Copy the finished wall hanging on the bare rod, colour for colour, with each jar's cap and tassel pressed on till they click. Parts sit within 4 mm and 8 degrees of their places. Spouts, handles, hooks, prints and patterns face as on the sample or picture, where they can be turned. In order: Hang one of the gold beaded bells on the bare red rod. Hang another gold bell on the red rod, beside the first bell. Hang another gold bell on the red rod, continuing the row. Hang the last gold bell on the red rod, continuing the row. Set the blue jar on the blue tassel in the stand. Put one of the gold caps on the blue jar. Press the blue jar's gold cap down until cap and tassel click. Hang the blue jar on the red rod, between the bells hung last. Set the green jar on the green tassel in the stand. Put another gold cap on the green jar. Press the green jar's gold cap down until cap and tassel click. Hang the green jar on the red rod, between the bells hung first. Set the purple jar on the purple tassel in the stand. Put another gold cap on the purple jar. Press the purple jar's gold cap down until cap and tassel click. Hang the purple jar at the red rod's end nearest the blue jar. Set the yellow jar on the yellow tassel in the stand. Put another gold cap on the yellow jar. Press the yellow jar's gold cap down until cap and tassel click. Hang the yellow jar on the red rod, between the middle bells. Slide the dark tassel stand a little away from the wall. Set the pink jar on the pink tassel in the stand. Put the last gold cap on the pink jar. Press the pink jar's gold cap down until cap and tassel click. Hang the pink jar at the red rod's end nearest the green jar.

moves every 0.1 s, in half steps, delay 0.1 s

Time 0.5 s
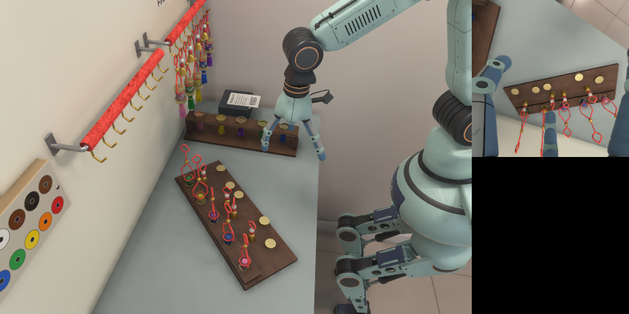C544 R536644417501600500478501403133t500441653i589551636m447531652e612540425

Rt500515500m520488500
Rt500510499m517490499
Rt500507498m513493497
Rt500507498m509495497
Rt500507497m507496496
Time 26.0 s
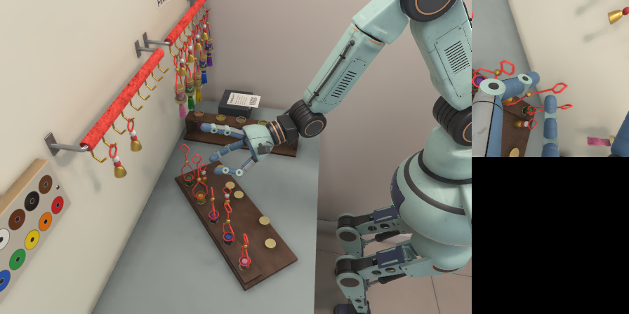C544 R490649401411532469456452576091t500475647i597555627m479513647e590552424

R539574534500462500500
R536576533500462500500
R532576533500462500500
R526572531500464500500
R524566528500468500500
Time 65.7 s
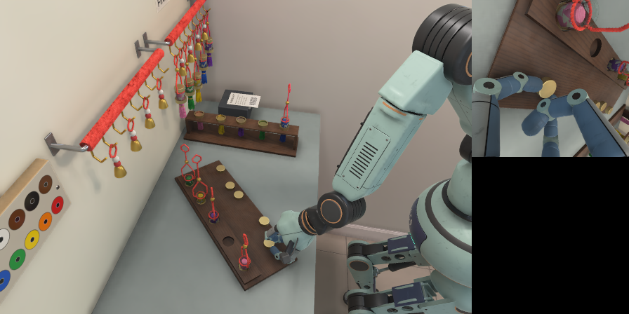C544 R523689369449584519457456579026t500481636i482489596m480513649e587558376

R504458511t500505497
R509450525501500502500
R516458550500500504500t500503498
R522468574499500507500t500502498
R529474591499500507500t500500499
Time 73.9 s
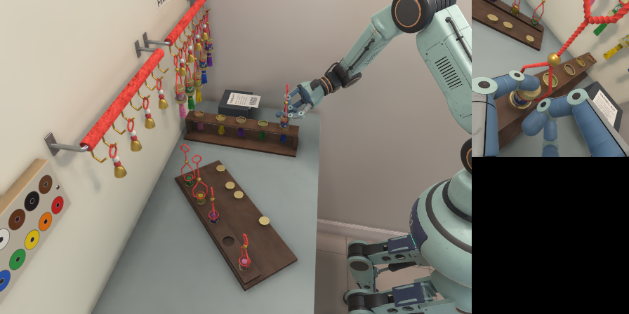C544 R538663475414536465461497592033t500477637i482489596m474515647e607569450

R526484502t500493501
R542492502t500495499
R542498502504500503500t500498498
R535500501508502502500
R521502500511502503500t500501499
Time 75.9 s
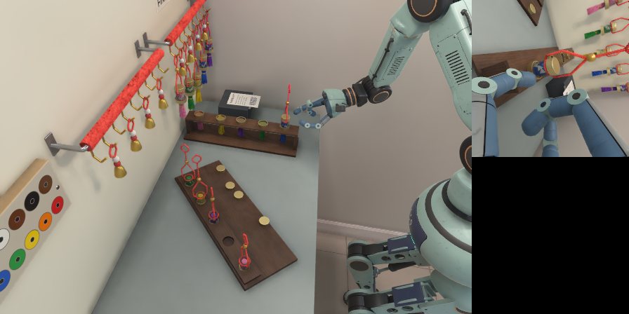C544 R552665473406534490472444578037t500471640i482489596m474515647e613562447

R456516483t500501499
R462512484t500501499
R474506489t500501499
R486502496t500501499
Rt500501499
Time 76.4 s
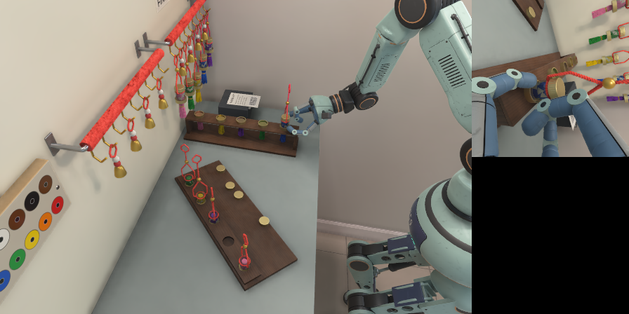C544 R542668469406534490472444578036t500472639i482489596m474515647e607565446

R500500500t500501499
hold
Rt500507499m504498501
Rt500507499
Rm504498501
Rm505497500
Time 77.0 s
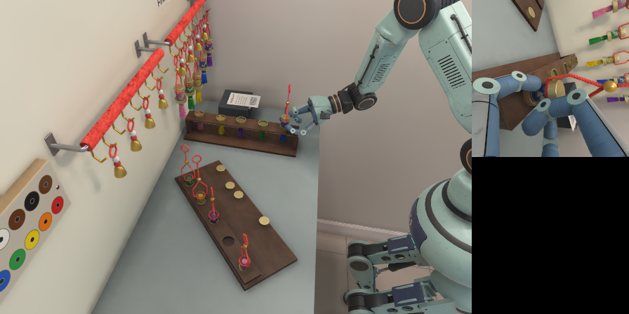C544 R542668469406534490472444578029t500479637i482489596m477514648e606565445

Rm506496499
Rt500501499m507495498
Rt500500499
hold
hold
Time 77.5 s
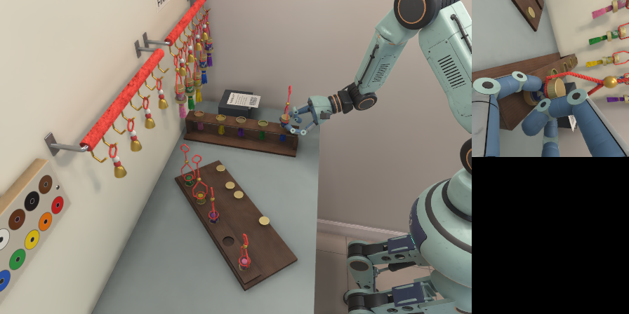C544 R542668469406534490472444578027t500478637i482489596m480512648e606565445

Rt500502499
Rt500503498
hold
hold
R500486500
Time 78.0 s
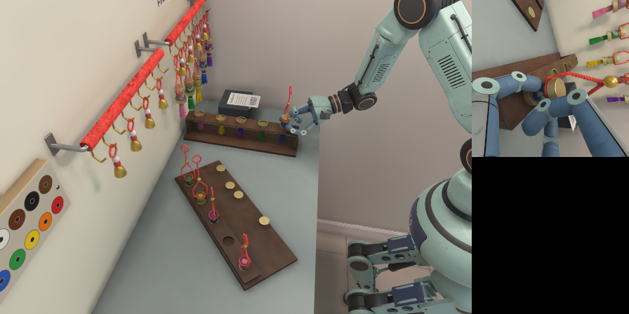C544 R542668469406534490472444578027t500479636i482489596m481513648e606565445

R500468500
R500444500
R500424500
R500416500
R499420498
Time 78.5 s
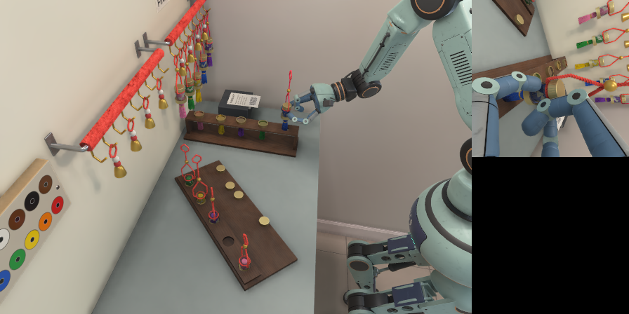C544 R542654469406534490472444578028t500479636i482489596m480512648e610557438

R498442492
R496466484498502501500
R480478468498504501500
R459484450498504501500
R438486436498506501500
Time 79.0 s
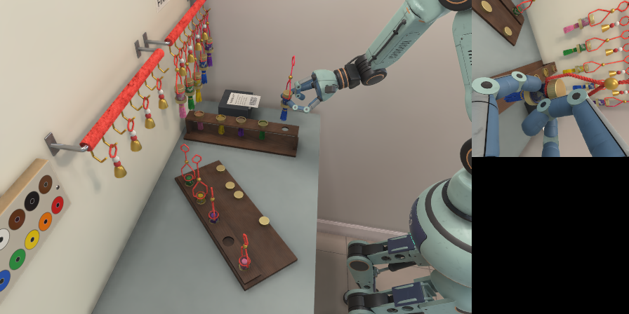C544 R538642464406534492473445579027t500479636i482489596m481513648e615548427

R425486429498506501500
R421486429497506499500
R417484431497506499500
R413484431498506501500
R415486435498506501500
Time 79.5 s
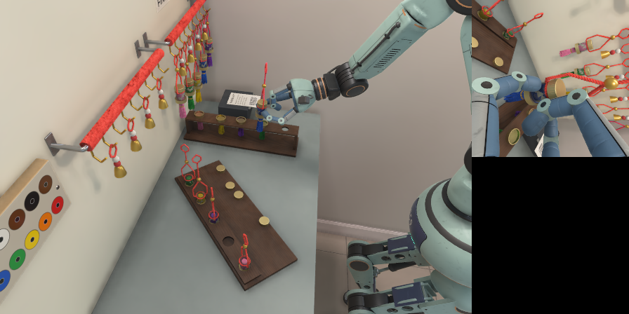C544 R517638445406534497478446581027t500479636i482489596m481513648e611545414

R415486435498504501500
R412486434498504501500
R412486439498506501500
R411486441497506499500
R407488441497504499500
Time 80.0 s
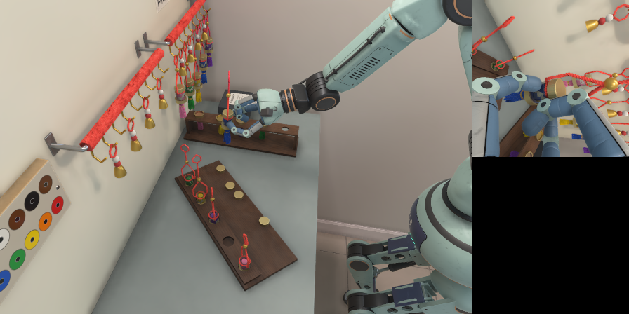C544 R493635428406533501482447583027t500479636i482489596m481513648e604546406

R406488444498504501500
R408490452498504501500
R413490456500504500500
R433492468
R456494483500502500500
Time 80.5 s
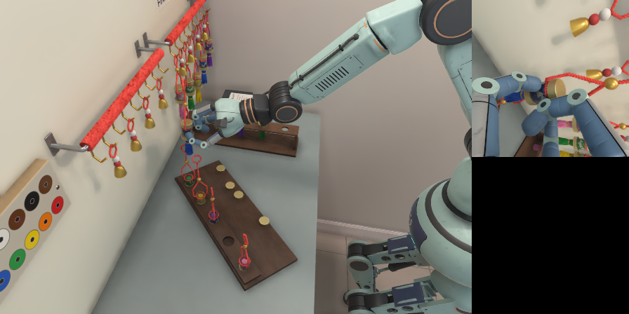C544 R468632414406534504485449585027t500479636i482489596m481513648e593553401

R479498495
hold
hold
hold
hold
R486500503500504500500
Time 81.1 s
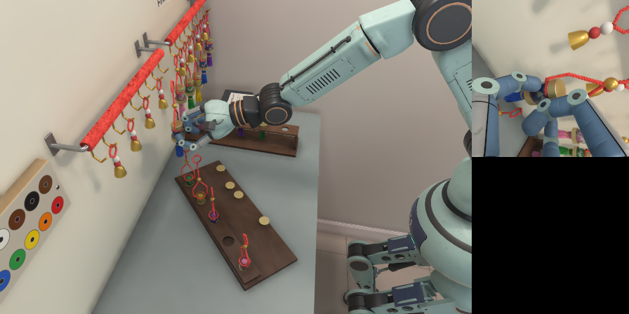C544 R464632412406534505486449585027t500479636i482489596m481513648e590555400

R469502506502508499500
R456506508502510499500
R455508509502512499500
R465512507
R477518503
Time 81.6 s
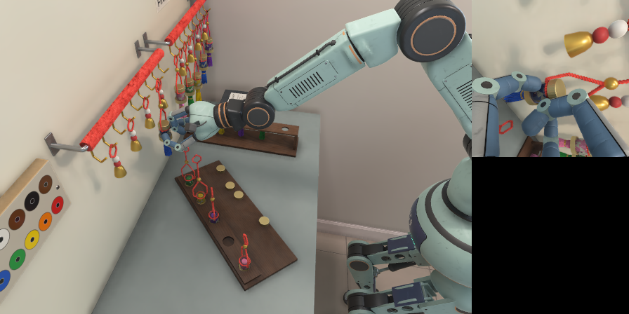C544 R455633414407535513492448585027t500479636i482489596m481513648e584560399

R488522502
R496520500
R500512500
hold
hold
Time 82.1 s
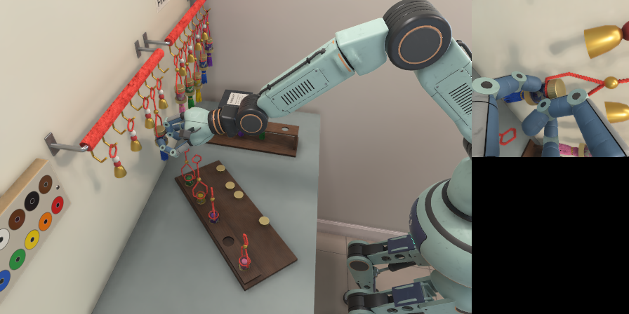C544 R453637415407535513492448585027t500479636i482489595m481513648e581564399

Rt500497502m496502500
Rt500494501m496501499
Rm495500499
Rm496501499
Rt500501500
Rm499501500
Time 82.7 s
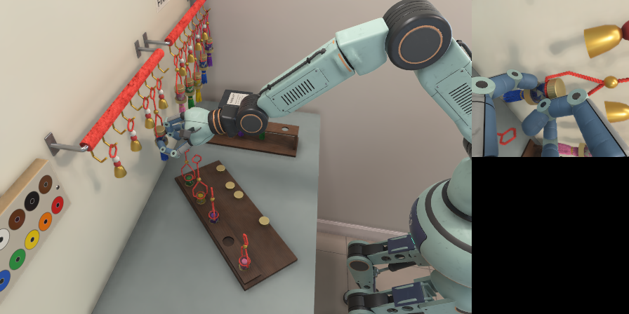C544 R453637415407535513492448585034t500473637i482489596m476513647e581564399

hold
hold
hold
R514498501
R531498503
R551496506500496500500
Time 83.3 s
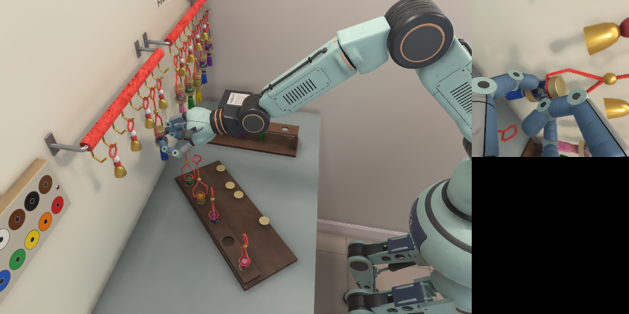C544 R455637415407535513493448585034t500475637i482489596m475514647e581563399

R559496509500494500500
R541498509500492500500
R520500507502490499500
R507502508502490499500
R502502508502488499500
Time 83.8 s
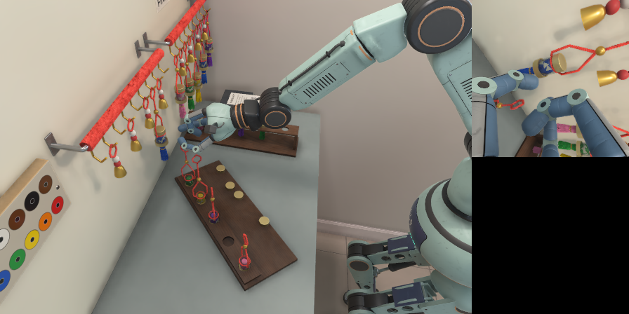C544 R465637417406535507487447584034t500475637i482489595m475514647e588557401

R506502515502480499500
R509504520502472499500
R509506525502466499500
R508506523504464498500
R508506519504470498500
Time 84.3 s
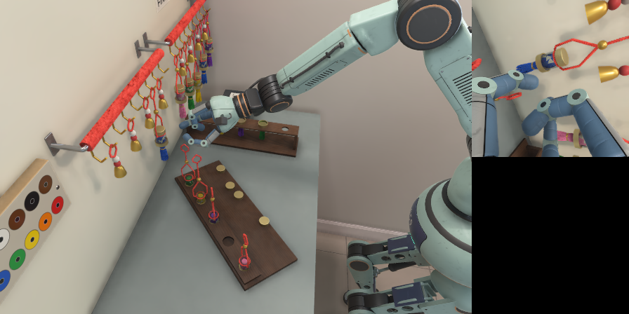C544 R467637421408535485467446577034t500475637i482489595m475514647e588558408

R508504514502478499500
R506502511502482499500
R503504510502484499500
R503508510502484499500
R505512513502480499500
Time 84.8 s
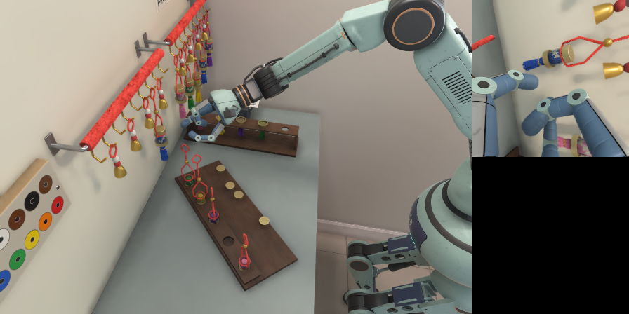C544 R469639424413537468452445569034t500475637i482489595m475514647e586562415

R505524518502474499500
R507540521502470499500
R509566525502466499500
R508584523502466499500
R506600519502472499500
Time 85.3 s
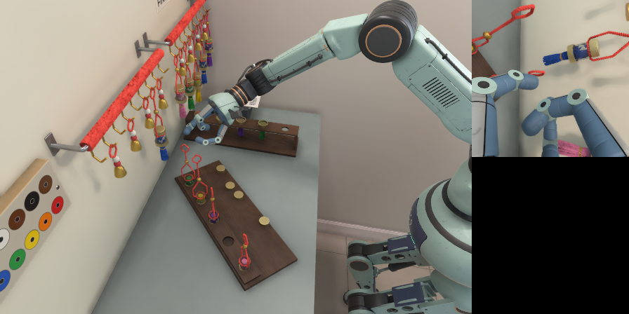C544 R471651429425539447435445552034t500475637i482489595m475514647e581574424

R506604515503478501500
R505600509503484501500
R502594508502490499500
R501570506500494500500
R501544502500496500500
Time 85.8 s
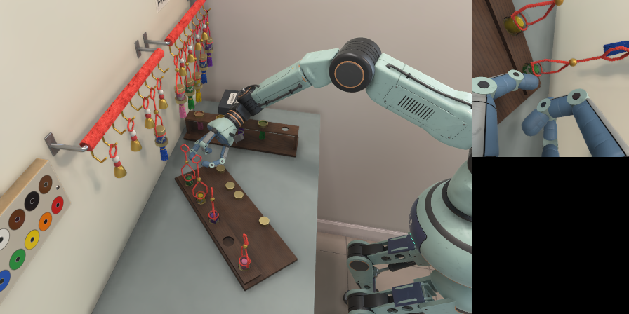C544 R473677432435540435427445540034t500475637i482489595m475514647e572598434

R500522500
R500506500
hold
hold
R492506486
R482512471
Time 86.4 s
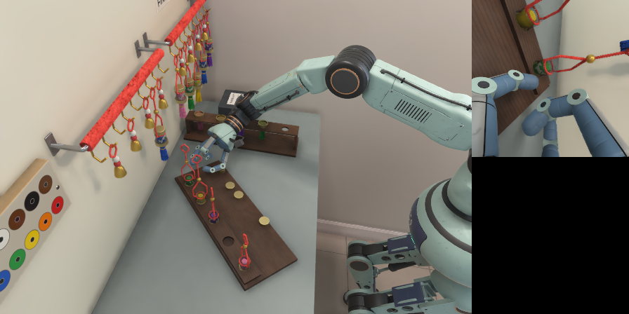C544 R473681432436540434426444539034t500475637i482489596m475514647e571603435

R476514461
R474514457
R478510464
R484504475
R492502486
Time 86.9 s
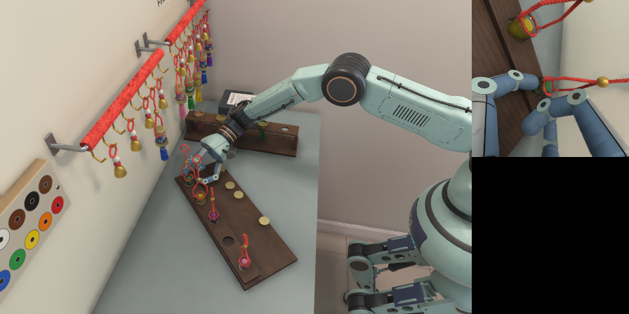C544 R467685423436540434426445538034t500475637i482489596m475514647e568606430

hold
R500500500
Rt500501499
Rt500505499m504498500
hold
Rt500504500m504498500
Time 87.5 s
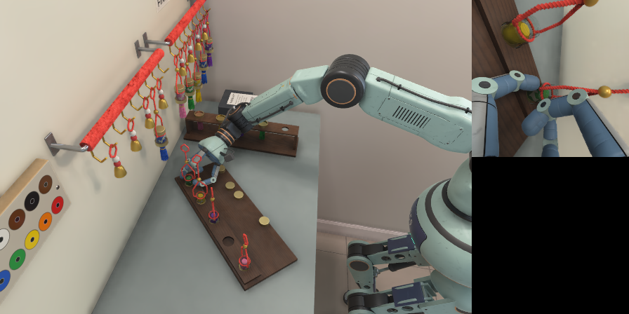C544 R466685421436540435426444539030t500478636i482489596m477513647e567607430

Rm505497500
Rt500503499
Rt500503498
Rm505495499
Rm506494498
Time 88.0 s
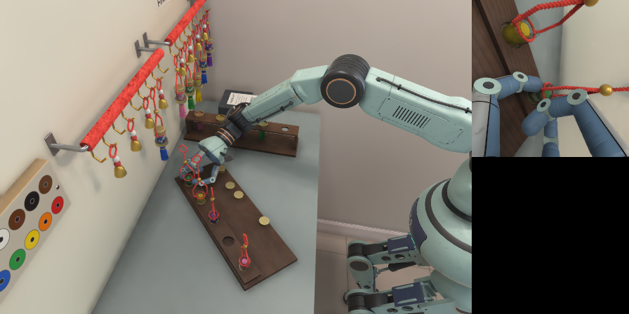C544 R466685421436540435426444539027t500480636i482489595m479513648e567607430

Rm506492497
Rm506491497
hold
hold
R500486500
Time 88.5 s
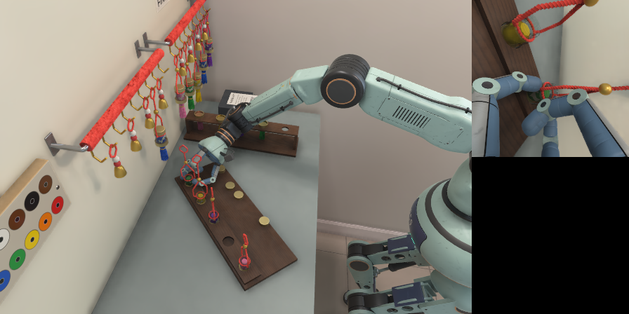C544 R466685421436540435426444539027t500479636i482489595m480512648e567607430

R501470502
R507456505500504500500
R514452508500510500500
R519462510500514500500
R523480513500516500500
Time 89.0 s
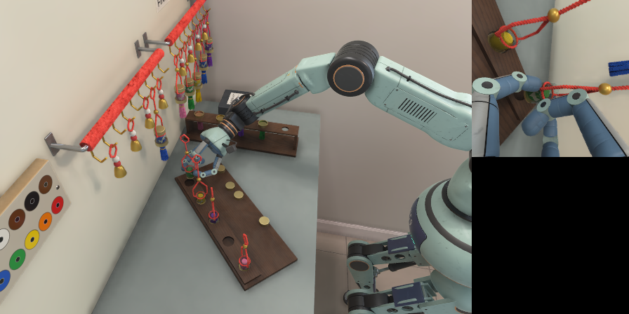C544 R468675422432540438428444542027t500479636i482489596m480512648e569598429

R532488517500522500500
R542490523500528500500
R548490526500534500500
R552490529500536500500
R552488529500538500500
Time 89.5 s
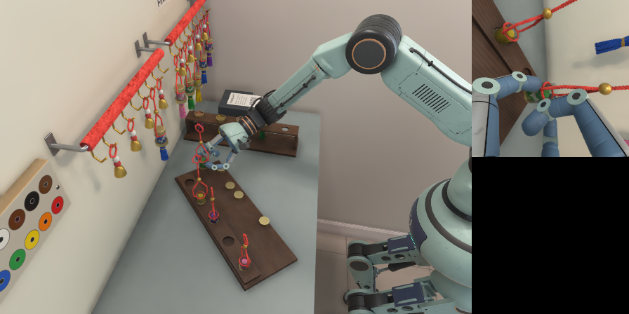C544 R478672429418539458442444560027t500479636i482489596m480512648e576582427

R553488530500538500500
R555490529500538500500
R553490530499538498500
R552488529499538498500
R549488528500538500500
